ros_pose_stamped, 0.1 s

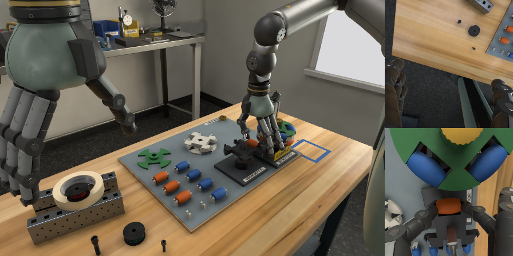R 404 -239 104, -5 2 -100, -97 25 5, 34, tips 0 -25 144, 23 83 144, 0 26 147, -23 78 145. L 430 278 338, 0 0 -100, 0 -100 0, 126, tips 0 76 145, 23 -74 147, 0 -74 147, -23 -74 147. Base. Camera 168 413 513, 51 -71 -49, -81 -58 0
right_pose: {position: {x: 0.4043, y: -0.2394, z: 0.1041}, orientation: {x: 0.613, y: -0.790, z: -0.022, w: 0.014}}
right_gripper: {position: 0.0338}
right_thumb: {thumb_x: 0.0000, thumb_y: -0.0255, thumb_z: 0.1442}
right_index: {index_x: 0.0230, index_y: 0.0830, index_z: 0.1437}
right_middle: {middle_x: 0.0000, middle_y: 0.0260, middle_z: 0.1472}
right_ring: {ring_x: -0.0230, ring_y: 0.0779, ring_z: 0.1453}
left_pose: {position: {x: 0.4300, y: 0.2785, z: 0.3378}, orientation: {x: 1.000, y: 0.000, z: -0.001, w: 0.000}}
left_gripper: {position: 0.1261}
left_thumb: {thumb_x: 0.0000, thumb_y: 0.0757, thumb_z: 0.1449}
left_index: {index_x: 0.0230, index_y: -0.0741, index_z: 0.1465}
left_middle: {middle_x: 0.0000, middle_y: -0.0741, middle_z: 0.1465}
left_ring: {ring_x: -0.0230, ring_y: -0.0741, ring_z: 0.1465}
base: {forward: 0.0000, left: 0.0000, turn_left: 0.000}

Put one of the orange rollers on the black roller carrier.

right_pose: {position: {x: 0.4043, y: -0.2394, z: 0.1047}, orientation: {x: 0.613, y: -0.790, z: -0.022, w: 0.014}}
right_gripper: {position: 0.0350}
right_thumb: {thumb_x: 0.0000, thumb_y: -0.0263, thumb_z: 0.1441}
right_index: {index_x: 0.0230, index_y: 0.0845, index_z: 0.1434}
right_middle: {middle_x: 0.0000, middle_y: 0.0268, middle_z: 0.1471}
right_ring: {ring_x: -0.0230, ring_y: 0.0784, ring_z: 0.1445}
left_pose: {position: {x: 0.4303, y: 0.2783, z: 0.3377}, orientation: {x: 1.000, y: 0.000, z: -0.001, w: 0.001}}
base: {forward: 0.0000, left: 0.0001, turn_left: 0.001}
